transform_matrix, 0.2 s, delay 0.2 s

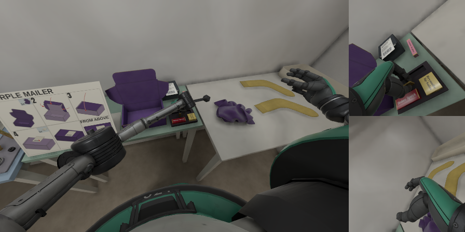R 367 -539 324, 87 48 -7, 48 -88 -5, 72, tips 15 2 124, 24 88 126, 6 91 125, -10 40 66, -21 39 60. L 504 -171 40, -6 -2 -100, -100 0 6, 3, tips 13 -35 124, 22 -53 126, 5 -53 125, -10 -43 56, -22 -41 51. Base. Camera 96 -19 576, 59 -16 -79, -24 -97 1
right matrix: 0.088 0.480 0.873 0.367 -0.010 -0.876 0.482 -0.539 0.996 -0.051 -0.073 0.324; gripper: 0.072; thumb: 0.015 0.002 0.124; index: 0.024 0.088 0.126; middle: 0.006 0.091 0.125; ring: -0.010 0.040 0.066; little: -0.021 0.039 0.060
left matrix: 0.005 -0.998 -0.057 0.504 -1.000 -0.004 -0.019 -0.171 0.019 0.057 -0.998 0.040; gripper: 0.003; thumb: 0.013 -0.035 0.124; index: 0.022 -0.053 0.126; middle: 0.005 -0.053 0.125; ring: -0.010 -0.043 0.056; little: -0.022 -0.041 0.051
base: 0.000 0.000 0.000

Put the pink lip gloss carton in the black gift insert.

right matrix: 0.279 0.386 0.879 0.461 0.002 -0.916 0.401 -0.548 0.960 -0.110 -0.256 0.335; gripper: 0.048; thumb: 0.016 0.021 0.123; index: 0.023 0.076 0.125; middle: 0.006 0.079 0.124; ring: -0.010 0.041 0.065; little: -0.021 0.039 0.058
left matrix: 0.005 -0.999 -0.054 0.504 -1.000 -0.003 -0.025 -0.168 0.024 0.055 -0.998 0.068; gripper: 0.029; thumb: 0.014 -0.024 0.124; index: 0.023 -0.068 0.126; middle: 0.006 -0.069 0.125; ring: -0.010 -0.043 0.060; little: -0.021 -0.039 0.055
